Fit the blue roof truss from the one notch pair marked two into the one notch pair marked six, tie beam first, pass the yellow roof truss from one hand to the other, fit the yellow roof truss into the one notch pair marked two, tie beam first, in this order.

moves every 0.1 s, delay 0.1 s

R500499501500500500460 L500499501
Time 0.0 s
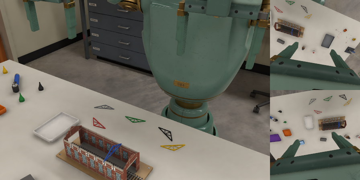C532 R449555406500600500588500453110e434520474 L536550353500600500588500453110e601515376

R503503498499500500460
R507509494499501501460
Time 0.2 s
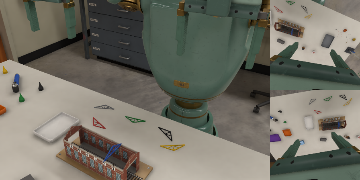C532 R449556406500600500588500453077e434520474 L536550353500600500588500453110e601515376

R515519487498501502460 L501500500
R523530479496501502468
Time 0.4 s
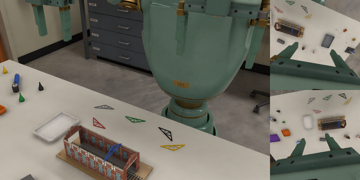C532 R452560403498600499588501452038e434522471 L536550353500600500588500453110e601515376

R528537474495502502500
R529539472494503503500
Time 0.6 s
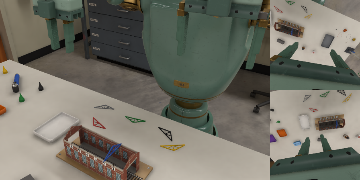C532 R458568397496600496587501451036e435526466 L536550353500600500588500453110e601515376

R530541471493502503500
R531541471493502502500
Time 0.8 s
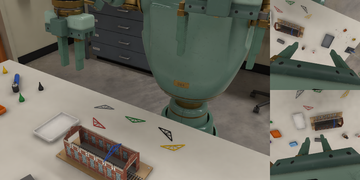C532 R464577391494599491586501449036e437530460 L536550353500600500588500453110e601515376

R531541472494502502500
R531541472494502503500
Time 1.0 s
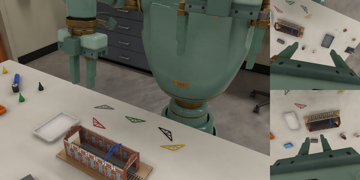C532 R471586384492599488585501448036e440534454 L536550353500600500588500453110e601515376

R531540472494502503500
R530540472494502503500
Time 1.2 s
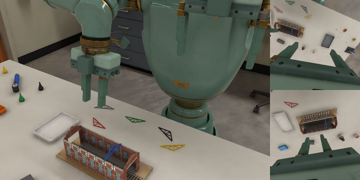C532 R477596378489598484584501446036e445539447 L536550353500600500588500453110e601515376

R525538477494502502500
R518535484495502501500
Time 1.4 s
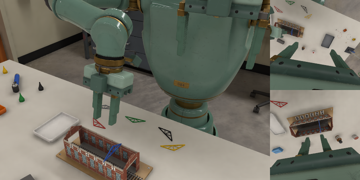C532 R483604372486597481583501445036e450544442 L536550353500600500588500453110e601515376

R510526491
R504516497
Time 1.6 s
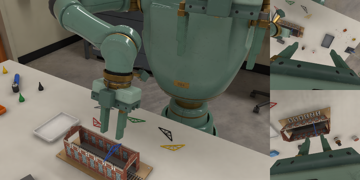C532 R485610370486597479583500444036e452548440 L536550353500600500588500453110e601515376

R500509500
hold
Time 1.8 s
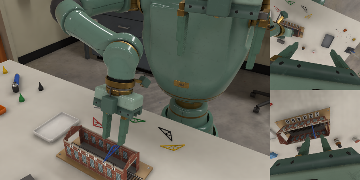C532 R485613370486597479583500444036e452550440 L536550353500600500588500453110e601515376

hold
hold
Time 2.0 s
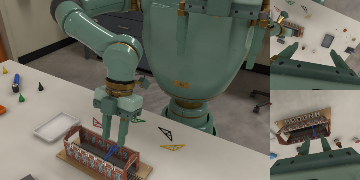C532 R485613370486597479583500444036e452550440 L536550353500600500588500453110e601515376

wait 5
R500500500500500501478
R499502500
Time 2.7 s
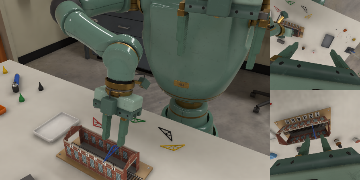C532 R485613370485597479583500444031e452550440 L536550353500600500588500453110e601515376

R499506499
R498510499
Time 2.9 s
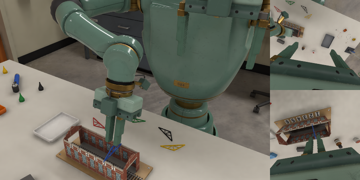C532 R485614370485597479583501444014e452551440 L536550353500600500588500453110e601515376

R499511499
R500511500
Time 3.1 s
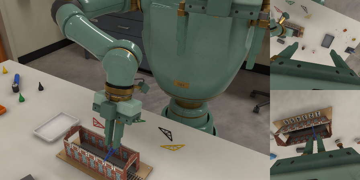C532 R484617369485597479583501444014e452552439 L536550353500600500588500453110e601515376

R500508500
R500505500
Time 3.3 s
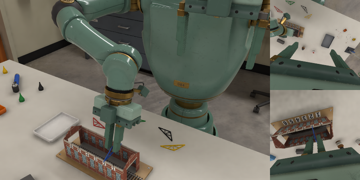C532 R484619369485597479583501444014e453554439 L536550353500600500588500453110e601515376

hold
hold
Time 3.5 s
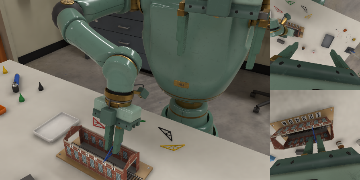C532 R484620369485597479583501444014e453554439 L536550353500600500588500453110e601515376

R501499501499500500486
hold
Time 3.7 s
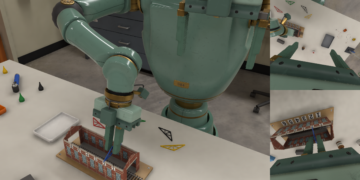C532 R484620369485596478583500444001e452554439 L536550353500600500588500453110e601515376

hold
hold
hold
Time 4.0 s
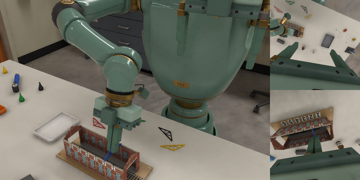C532 R484620369485596478583500444001e452554440 L536550353500600500588500453110e601515376

hold
R500497500
R500494500
R500491500
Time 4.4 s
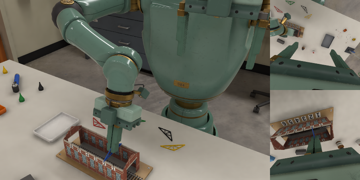C532 R484619369485596478583500444001e452553440 L536550353500600500588500453110e601515376

R499490501
R493493505
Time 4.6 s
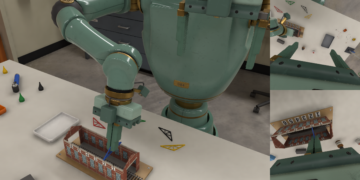C532 R484617369485596478583500444001e452552440 L536550353500600500588500453110e601515376

R485497511
R473499519
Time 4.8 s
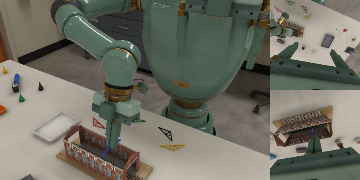C532 R482616370485596478583500444001e449552442 L536550353500600500588500453110e601515376

R463499525
R460499527
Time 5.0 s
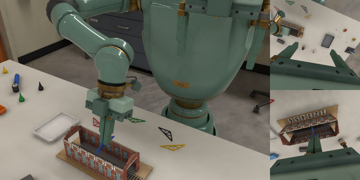C532 R476616375485596478583500444001e442551448 L536550353500600500588500453110e601515375

R463499526
R475500518500500501500
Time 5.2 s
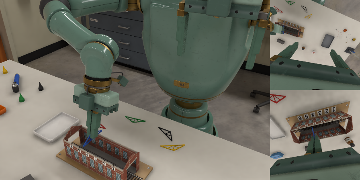C532 R467616381485596478583500444001e437551456 L536550353500600500588500453110e601515375

R486501509
R495501503
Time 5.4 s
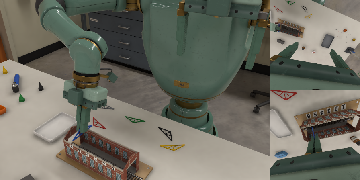C532 R462616385485596477583500444001e435552459 L536550353500600500588500453110e601515376

R499500501501501500500
hold
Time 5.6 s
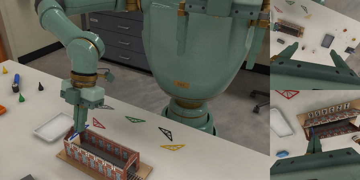C532 R461616385485596478583500444001e435552459 L536550353500600500588500453110e601515376

hold
hold
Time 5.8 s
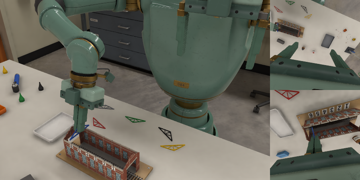C532 R461616385484596478583501444001e435552459 L536550353500600500588500453110e601515376

R500503502498500502500
R500507502496500503500
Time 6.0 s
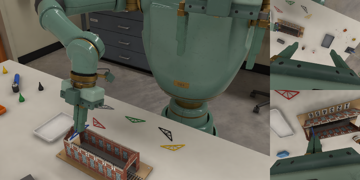C532 R461617385483596477582501443001e434552459 L536550353500600500588500453110e601515376

R500507502496500502500
R500504501
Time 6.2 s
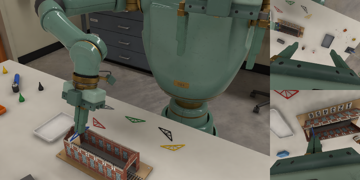C532 R461618386482595474582501443001e434553460 L536550353500600500588500453110e601515376

R500502501
R501502500
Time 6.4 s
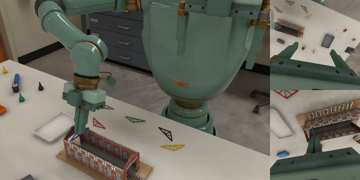C532 R461619386481595474582501443001e434553460 L536550353500600500588500453110e601515376

R501503500500502500500
R501503500500503500500
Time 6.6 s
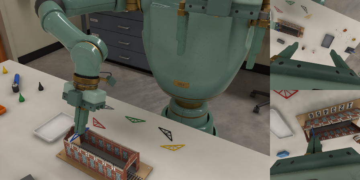C532 R461619386481595474582501442001e434553460 L536550353500600500588500453110e601515376

R502503500500504499500
R502503499501504499500
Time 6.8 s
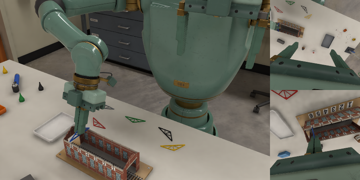C532 R461619386481595475580501440001e434553459 L536550353500600500588500453110e601515375

R501504499501501499500
R500503500501497499500
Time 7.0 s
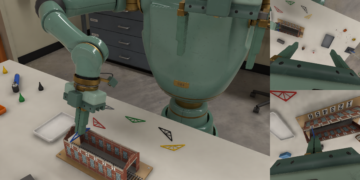C532 R461619385481595476580501439001e435553459 L536550353500600500588500453110e601515375

R501501500501496499500
R501502500501497499500
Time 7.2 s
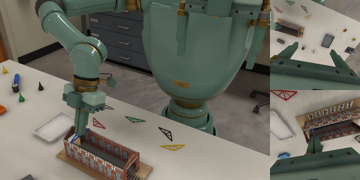C532 R461619385482596476581501442001e434554459 L536550353500600500588500453110e601515376

R501502500501497499500
R501502500501496500500
